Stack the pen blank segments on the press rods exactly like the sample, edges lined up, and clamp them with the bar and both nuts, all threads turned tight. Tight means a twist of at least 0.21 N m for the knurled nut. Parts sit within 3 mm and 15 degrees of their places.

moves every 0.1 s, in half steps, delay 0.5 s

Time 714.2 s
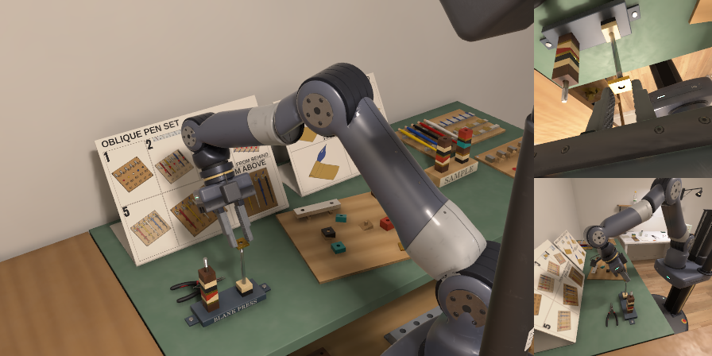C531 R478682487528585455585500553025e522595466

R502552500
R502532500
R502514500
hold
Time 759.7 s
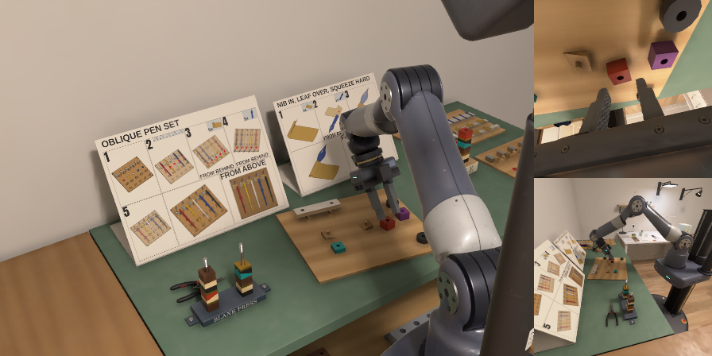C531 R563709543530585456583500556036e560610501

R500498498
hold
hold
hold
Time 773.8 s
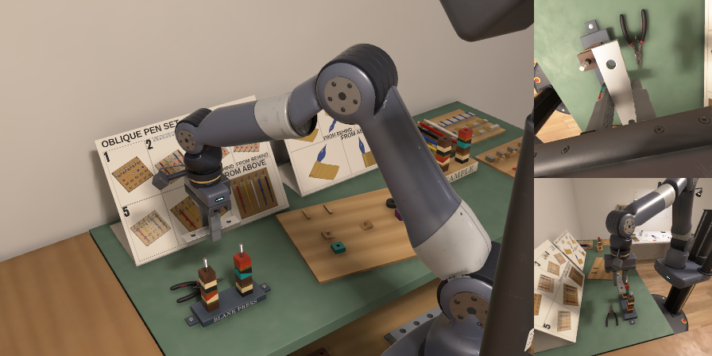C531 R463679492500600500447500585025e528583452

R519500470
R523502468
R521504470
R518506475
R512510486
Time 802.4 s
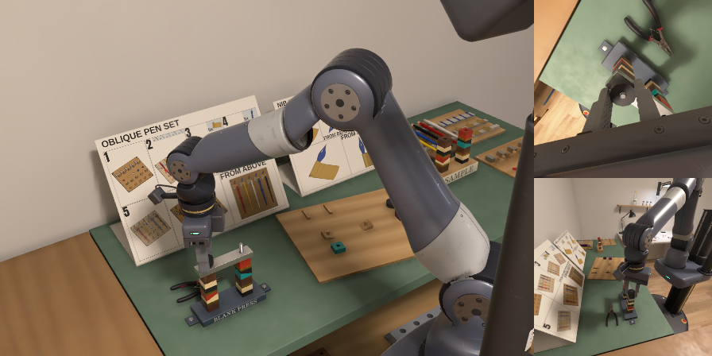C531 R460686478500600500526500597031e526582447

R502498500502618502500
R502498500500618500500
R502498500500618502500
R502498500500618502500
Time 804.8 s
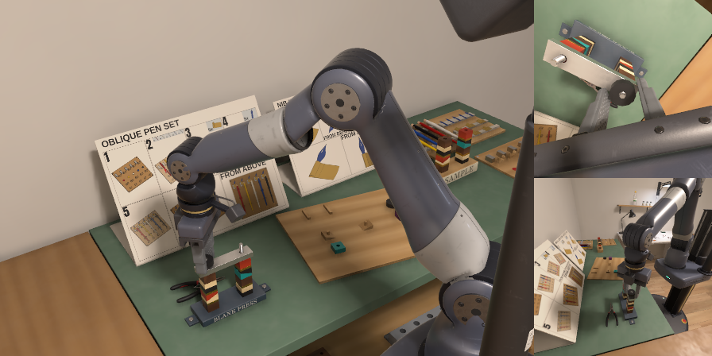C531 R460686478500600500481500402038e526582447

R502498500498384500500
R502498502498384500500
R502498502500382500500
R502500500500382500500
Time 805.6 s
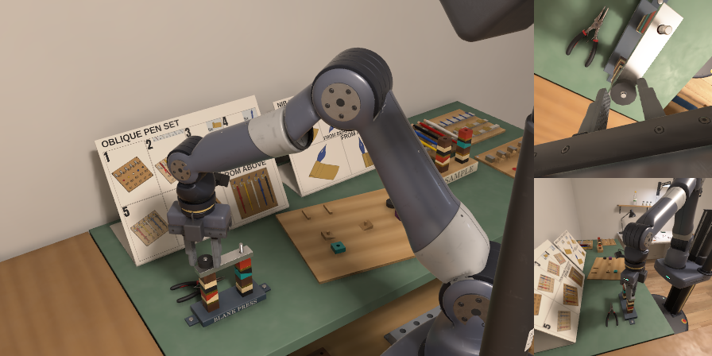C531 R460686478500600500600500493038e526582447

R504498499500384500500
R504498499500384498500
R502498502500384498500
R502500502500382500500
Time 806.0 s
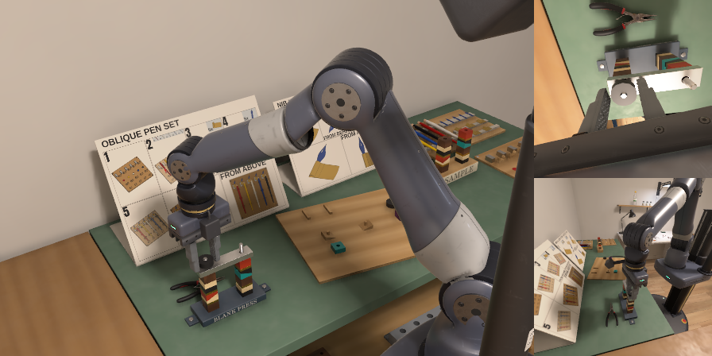C531 R460686478500600500559500581038e526582447

R502498500500384500500
R502498500500382500500
R502498500500382500500
R504498499500382500500
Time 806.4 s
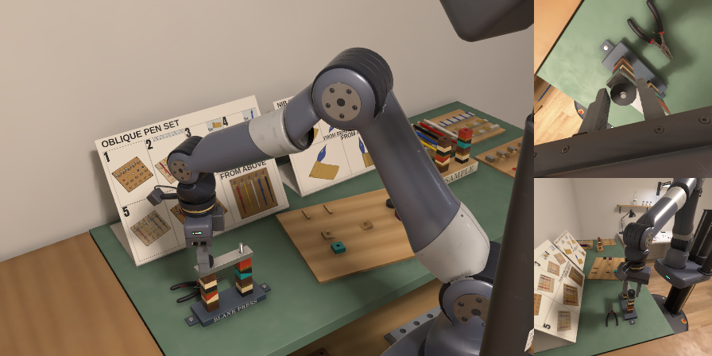C531 R460686478500600500474500597038e526582447

R502498500500382500500
R502498500500382500500
R502498502498384500500
R502498502498392500462
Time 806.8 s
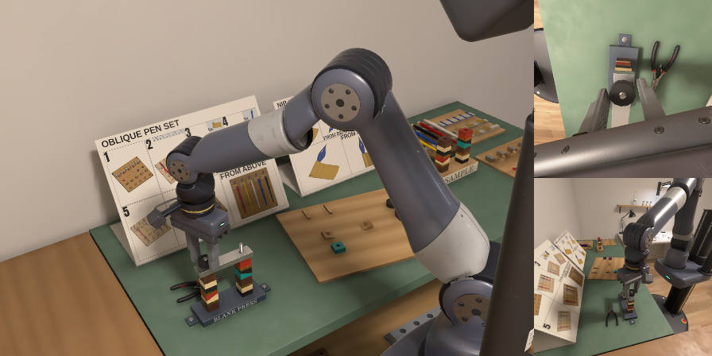C531 R460686478500600500408500540038e526582447

R502500500500432500500
hold
R504498499500496500500
R502498500500508500500
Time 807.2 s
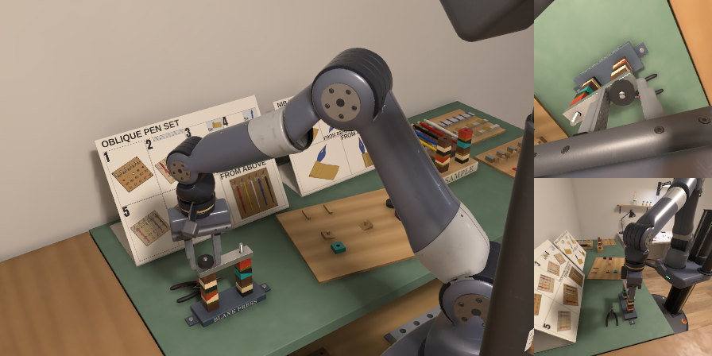C531 R460686478500600500407500463038e526582447

R502500500500550500500
R502500500500594500500
R502500500500614500500
R502500498500616500500
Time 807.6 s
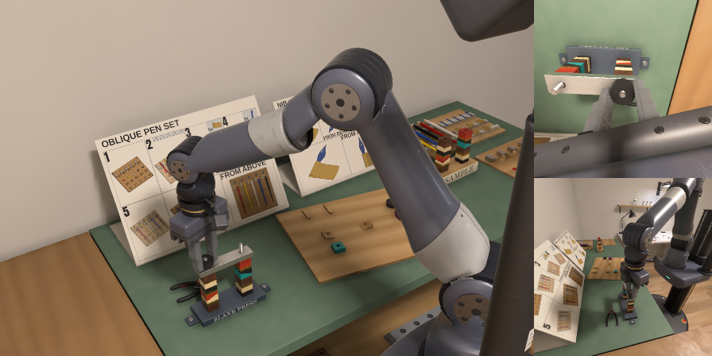C531 R460686478500600500438500422029e526582447

R502500498502618500500
R502500498502616500500
R502500498500616502500
R500500498500616502500
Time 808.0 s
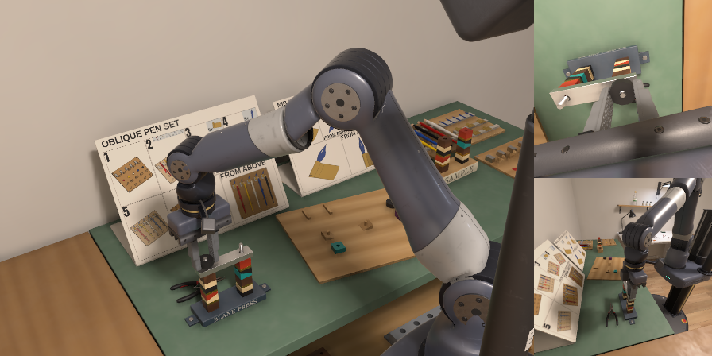C531 R460686478500600500409500459029e526582447

R500500498500618502500
R500500500502618502500
R500500500502616502500
R500500500502616502500
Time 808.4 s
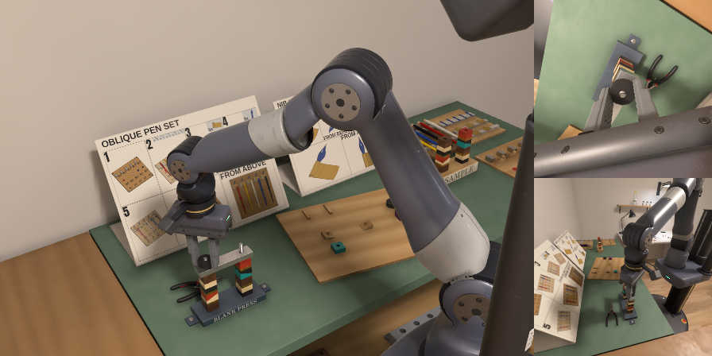C531 R460686478501600500407501536029e526582447

R500500500502618500500
R500500500502618500500
R500500500502616500500
R500500500502618500500
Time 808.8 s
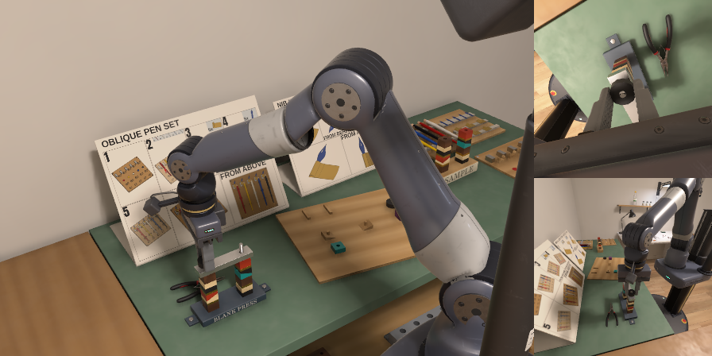C531 R460686478500600500481501598029e526582447

R500500502502618500500
R500500502502616500500
R500500502502618500500
R500500502502616500500
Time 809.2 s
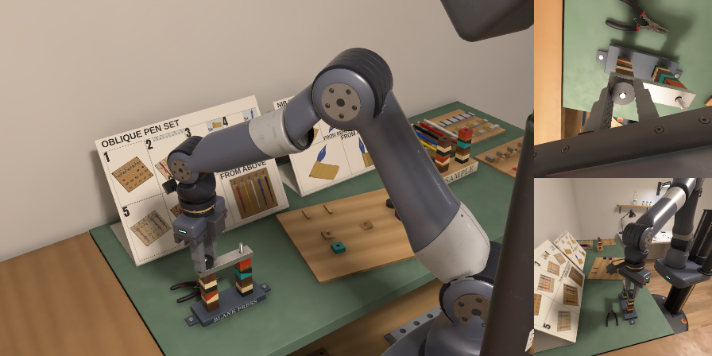C531 R460686477500600499564500577029e526582447

R502500502502616500500
R502500502502618500500
R502500502502616500500
R502500502502616500500
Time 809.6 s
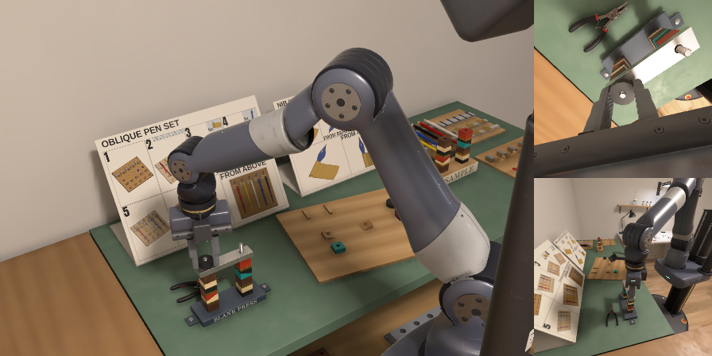C531 R460686477500600499600500497029e526582447

R502500502502618500500
R502500502502610500500
R502500500502568500500
hold
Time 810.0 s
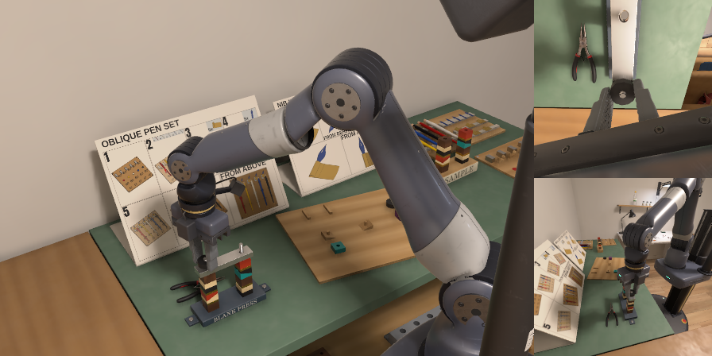C531 R460686477500600500561500420029e526582447

hold
hold
R504500499500500498510
R504500499500500498509
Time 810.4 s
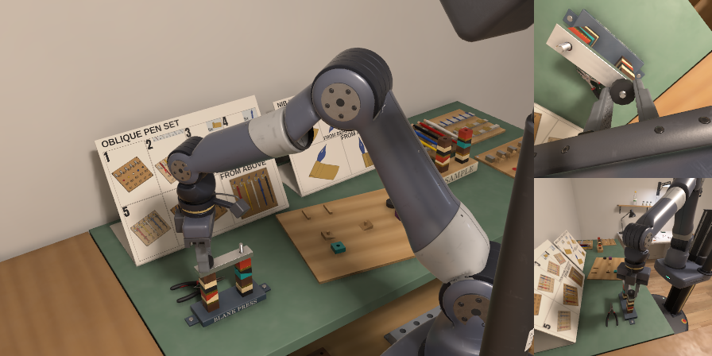C531 R460686478500600500483500401029e526582447

R502498500502500500500
hold
R502498502500474500500
R502498502500426500500
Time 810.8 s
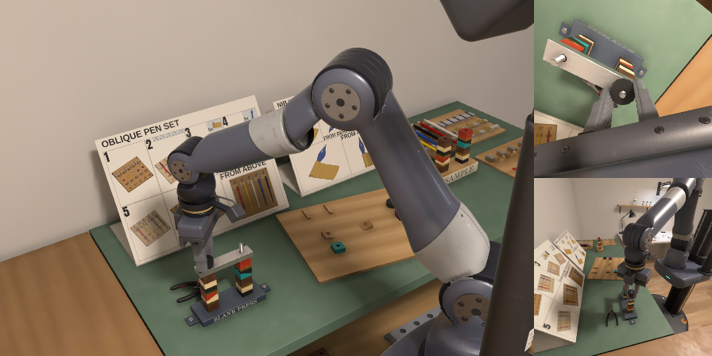C531 R460686478500600499479499402030e526582447

R502496500500394500500
R504496499500386500500
R504498499500382500500
R502500502498382500500
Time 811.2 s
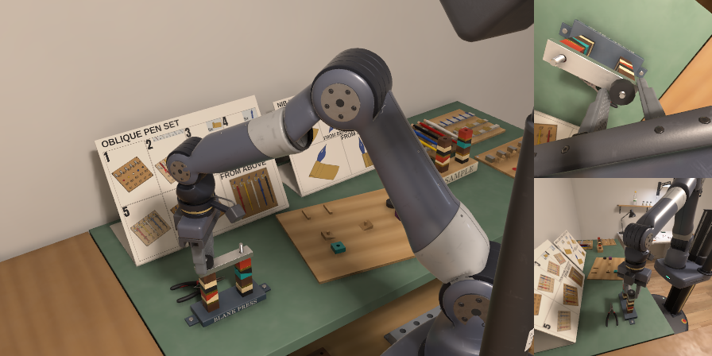C531 R460686478500600500487500401038e526583447

R502500500498382500500
R502498500500382500500
R502498500500382500500
R502498500500382500500
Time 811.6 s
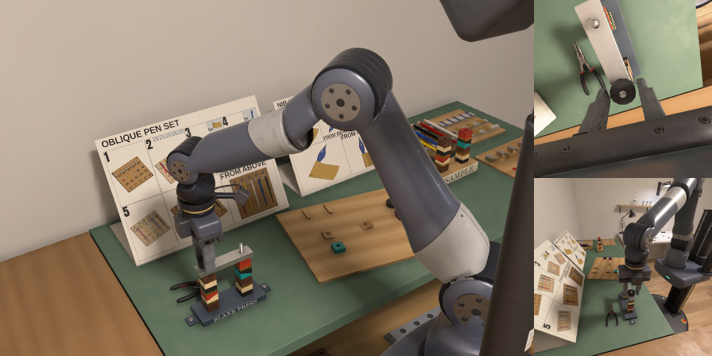C531 R460686478500600500556500417038e526582447

R502498500500382500500
R502498500500384500500
R502498502500384498500
R502498502500382498500
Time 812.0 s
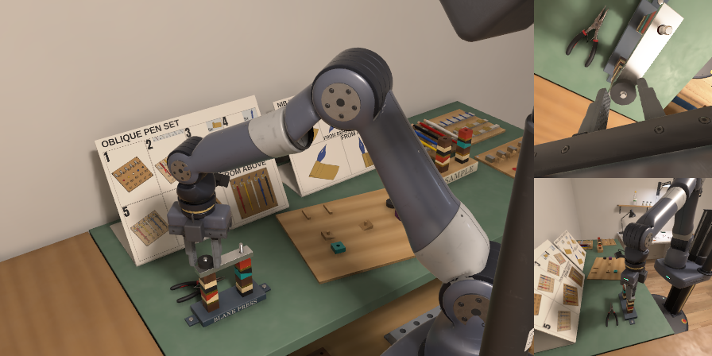C531 R460686478500600500600500504038e526582447

R504500499500384500500
R504500499500382500500
R502498500500384500500
R502498500498382500500
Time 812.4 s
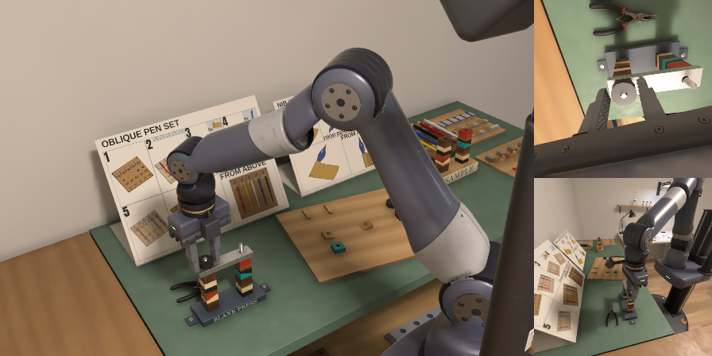C531 R460686478500600500559500581038e526582447

R502498500498382500500
R502498500500384500500
R502498500500382500500
R502498500500384500500
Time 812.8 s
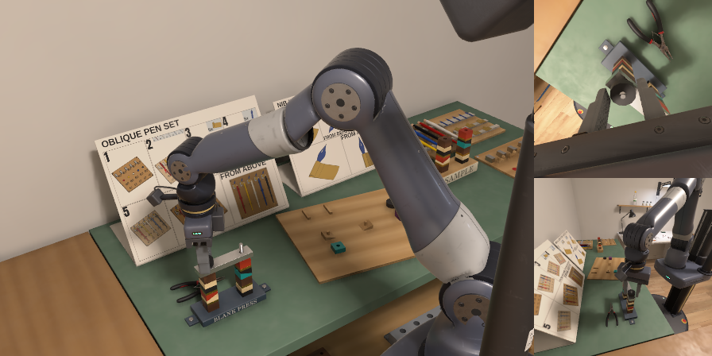C531 R460686478500600500485500599038e526582447

R502498502500384500500
R504498499500382500500
R504500499500382500500
R502500500500384500500
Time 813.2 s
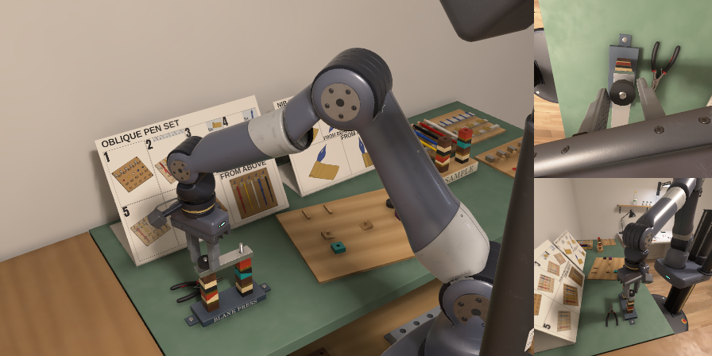C531 R460686478500600500413500550038e526582447

R502498500500410500462
R502498500500456500500
hold
hold
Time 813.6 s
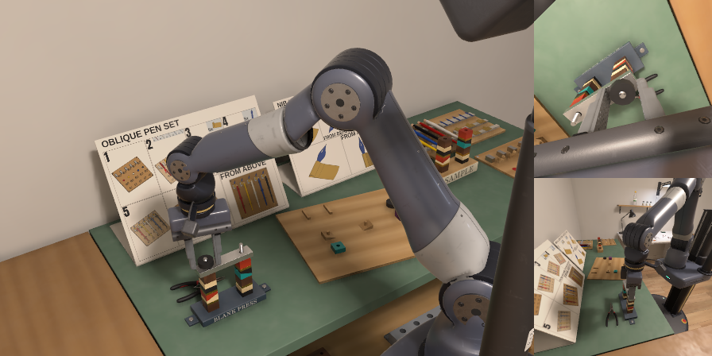C531 R460686478500600500407500463038e526582447

R502498500500526502500
R502498500500570502500
R502498500500600500500
R502498500500608500500
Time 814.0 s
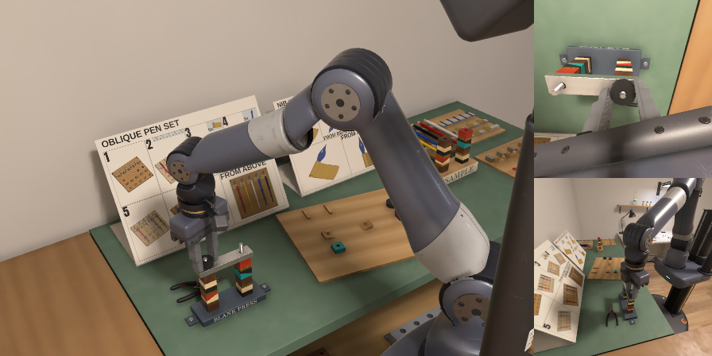C531 R460686478501600500438501422030e526582447

R502498500500610502500
R502498500500610502500
R502498500500610500500
R502498500500610500500
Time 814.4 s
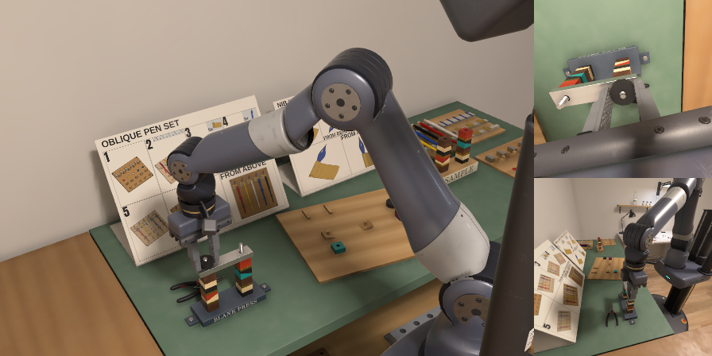C531 R460686478500600500410500457030e526582447

R502498500500610502500
R502498500500610502500
R502498500500610500500
R502498500502610500500
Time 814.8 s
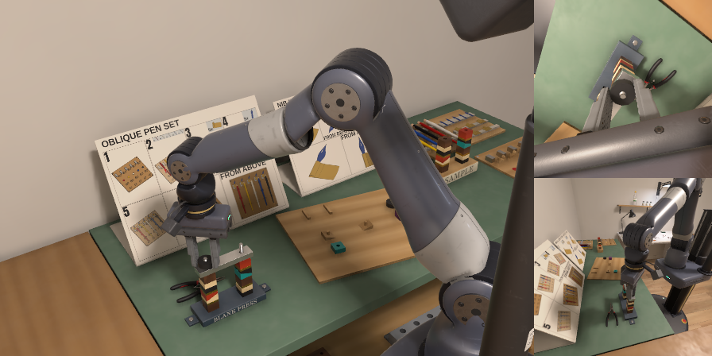C531 R460686478500600500404500529030e526582447

R502498500502608500500
R500498500502608502500
R500498500502610502500
R502498500502610502500
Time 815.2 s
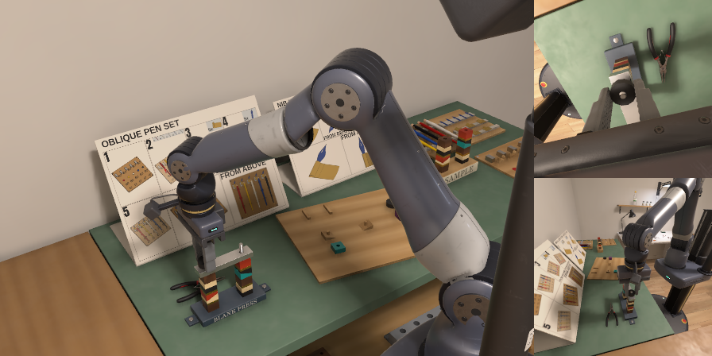C531 R460686478500600500457501590030e526582447

R502498500502610502500
R502498500500608500500
R502498500500610500500
R502498500502610500500
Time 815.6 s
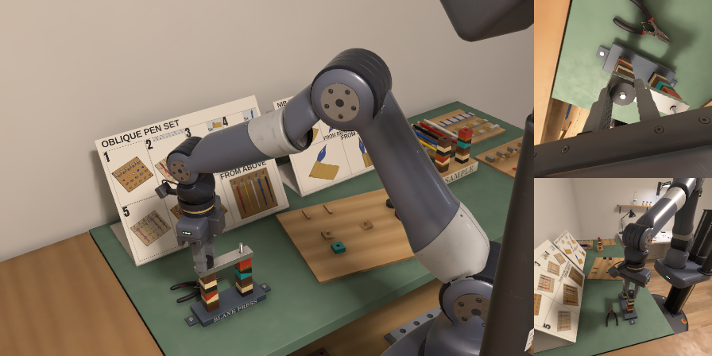C531 R460686478501600500538500592030e526583447

R502498500502610500500
R502498500500610500500
R502498500500608502500
R502498500502610500500
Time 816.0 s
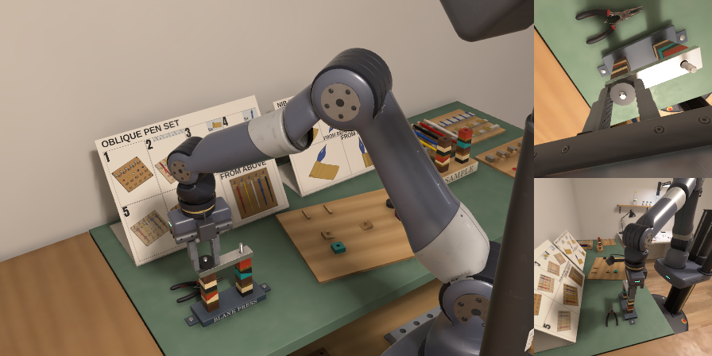C531 R460686478500600500594500533030e526582447

R502498500500586500500
R502500500500542502500
hold
hold
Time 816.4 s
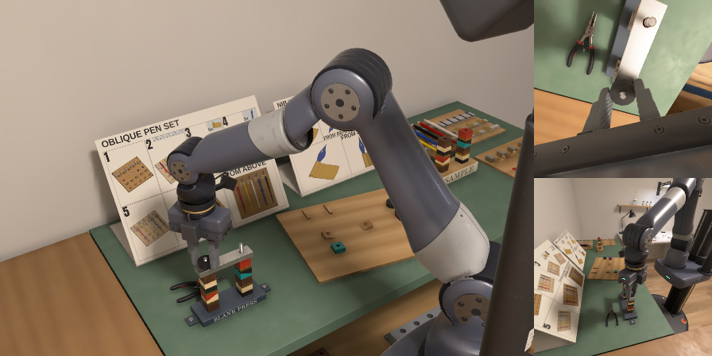C531 R460686478500600500588500452031e526582447

R502498502500524500500
R502498502500546500500
R502498500500552500500
R502498500500550500500
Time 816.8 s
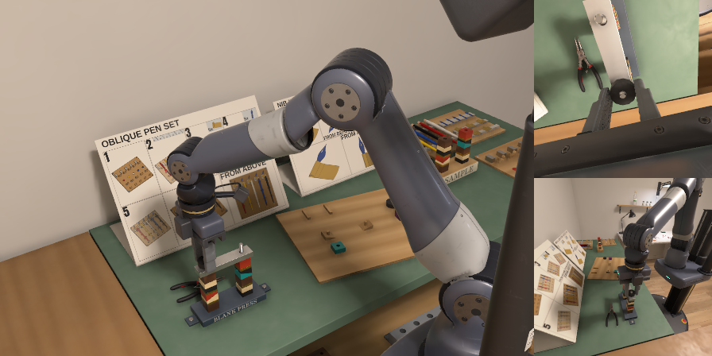C531 R460686478500600500555500417031e526582447

R502498500500530500500
R502500500500510500500
hold
hold
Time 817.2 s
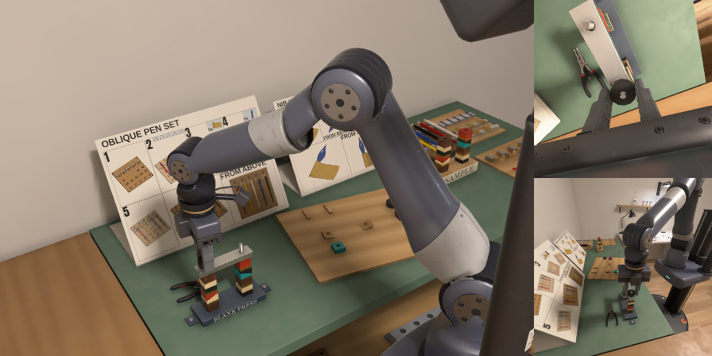C531 R460686478500600500532500405031e526582447

R502500500500520500500
R502500500500542500500
R504498501500552500500
R504498501500552502500
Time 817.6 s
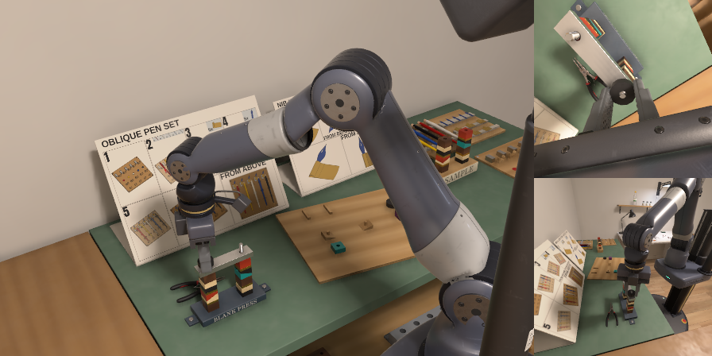C531 R460686478500600500518500402029e526583447

R502498500500534502500
hold
hold
R502498500500502500512
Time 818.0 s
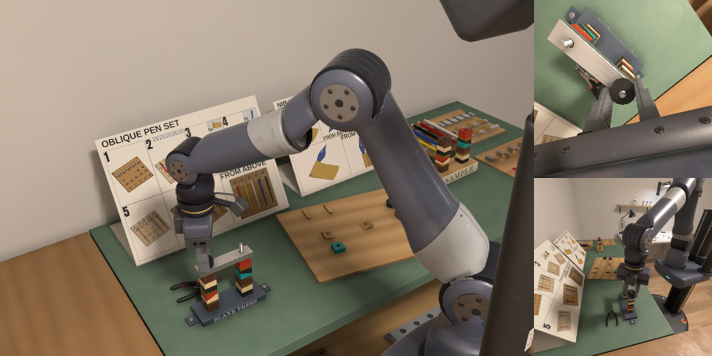C531 R460686478501600500499500400030e526583447

hold
hold
hold
hold
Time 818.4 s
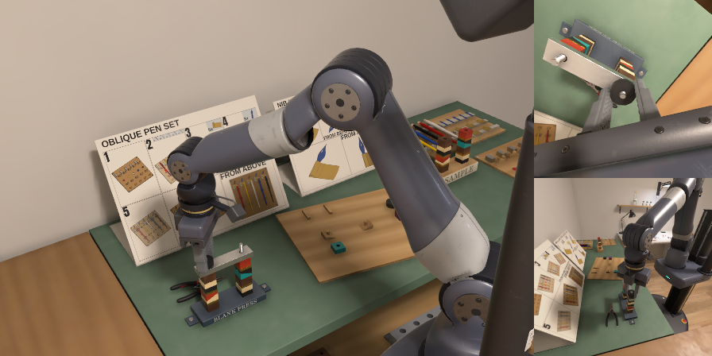C531 R460686478500600500480500402031e526582447

hold
R504478501
R511458504500494500500
R538462522500474500500
R568478543500452500500
R587490554500440500500
